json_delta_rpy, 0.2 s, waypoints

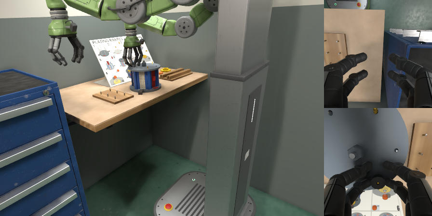R 501 -54 941, 0 0 -100, 1 100 0, 17, tips 18 -17 146, 18 16 147, -18 19 146, -18 -20 146. L 440 345 1034, 0 0 -100, 1 100 0, 39, tips 18 27 146, 18 -28 146, -18 -28 147, -18 28 147. Base. Camera -373 760 1179, 59 -70 -40, -78 -63 -4

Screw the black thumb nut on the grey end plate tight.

{"right": {"position": {"x": 1.2, "y": 1.6, "z": 2.2}, "rotation": {"roll": 0.4, "pitch": 0.0, "yaw": -6.0}, "thumb": {"thumb_x": 0.0, "thumb_y": 0.1, "thumb_z": 0.0}, "index": {"index_x": 0.0, "index_y": 0.4, "index_z": 0.1}, "middle": {"middle_x": 0.0, "middle_y": -19.6, "middle_z": -8.0}, "ring": {"ring_x": 0.0, "ring_y": 19.8, "ring_z": -8.1}}, "left": {"position": {"x": 0.1, "y": 0.0, "z": 0.0}, "thumb": {"thumb_x": 0.0, "thumb_y": 0.6, "thumb_z": 0.0}, "index": {"index_x": 0.0, "index_y": -0.7, "index_z": 0.0}, "middle": {"middle_x": 0.0, "middle_y": -0.5, "middle_z": 0.4}, "ring": {"ring_x": 0.0, "ring_y": 0.5, "ring_z": -0.3}}, "base": {"forward": -0.1, "left": 0.0, "turn_left": 0.0}}
